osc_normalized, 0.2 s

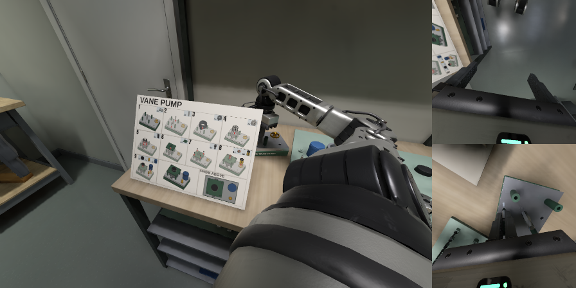R 278 -588 86, 0 0 -100, 91 -41 0, 6. L 402 39 288, 0 0 -100, 0 100 0, 110. Base. Head -52 36. Camera 94 -69 438, 50 -64 -59, -79 -62 0

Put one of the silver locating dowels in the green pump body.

[0.000, 0.000, -0.012, 0.000, 0.000, 0.000, 0.99, 0.000, 0.000, 0.000, 0.000, 0.000, 0.000, -1.00, 0.000, 0.000, 0.000, 0.000, 0.000]
